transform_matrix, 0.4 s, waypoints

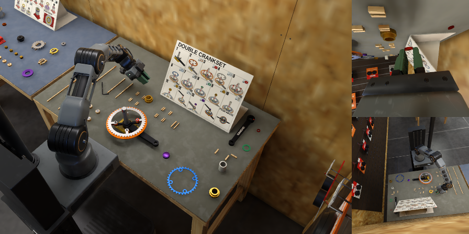R 617 104 85, 20 -65 -73, 96 28 1, 16. Base. Camera -281 -723 1273, 51 36 -78, 58 -82 0
matrix: -0.197 0.959 0.201 0.617 0.703 0.282 -0.653 0.104 -0.683 0.012 -0.730 0.085; gripper: 0.016
base: 0.000 0.000 0.000

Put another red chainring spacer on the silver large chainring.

matrix: 0.174 0.972 -0.157 0.513 0.710 -0.234 -0.664 0.086 -0.682 0.003 -0.731 0.104; gripper: 0.000
